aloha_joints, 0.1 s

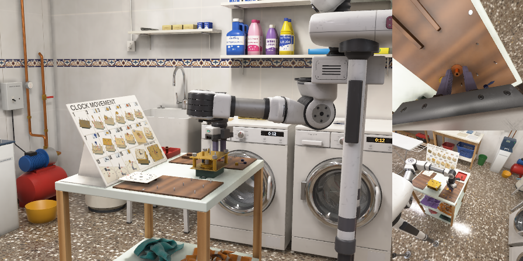R joints -31 94 92 116 87 87 123, 631 -199 19, 0 0 -100, -48 -88 0, 25. Torso joints 623. Base. Camera 53 1456 403, 37 -91 -16, -93 -38 0
[-0.543, 1.646, 1.601, 2.031, 1.514, 1.512, 2.155, 0.23, 0.623, 0.000, 0.000, 0.000]

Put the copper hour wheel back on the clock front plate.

[-0.544, 1.646, 1.601, 2.032, 1.514, 1.511, 2.155, 0.00, 0.623, 0.000, 0.000, 0.000]
